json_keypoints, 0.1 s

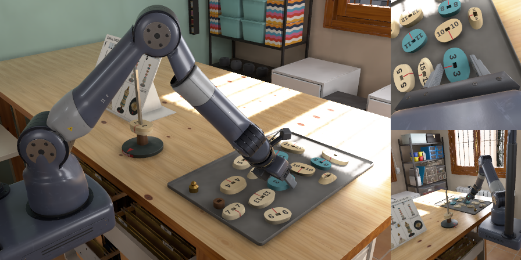R 584 -283 23, 64 -1 -77, -1 -100 0, 68. Base. Camera -228 -888 647, 58 69 -43, 76 -65 -3
{"arm": {"points": [507.1, -282.6, 115.8, 583.8, -239.2, 23.3, 583.4, -327.3, 23.5]}, "base": [0.0, 0.0, 0.000]}

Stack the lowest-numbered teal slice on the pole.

{"arm": {"points": [506.6, -282.5, 115.4, 583.4, -246.6, 22.9, 583.1, -319.7, 23.1]}, "base": [0.1, -0.1, 0.000]}
